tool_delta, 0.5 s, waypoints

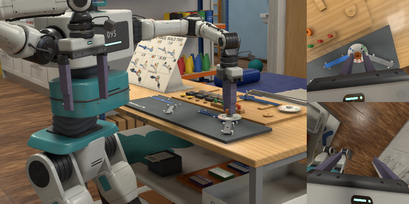R -187 283 1194, 0 100 0, -54 0 -84, 128. L 267 463 1698, 0 100 0, 29 0 -96, 36. Base. Camera 522, -1 24 97, 100 4 0

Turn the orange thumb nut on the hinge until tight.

R500500500 L500500500499500380464
